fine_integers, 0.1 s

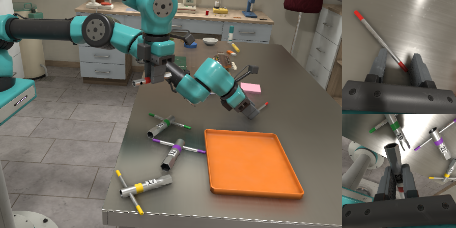R 700 -86 174, 0 -1 -100, 75 -66 0, 16. L 993 92 22, 75 16 -64, 21 -98 0, 42. Camera 847 -890 497, -10 88 -47, 99 15 6
70036,-8613,17429,28601,12864,-5,1570,99266,9224,2247,-27509,-2868,-12940,4216

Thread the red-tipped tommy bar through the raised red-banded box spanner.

70038,-8614,17451,28600,12861,-8,35,98950,10089,2331,-27561,-3111,-12632,4213
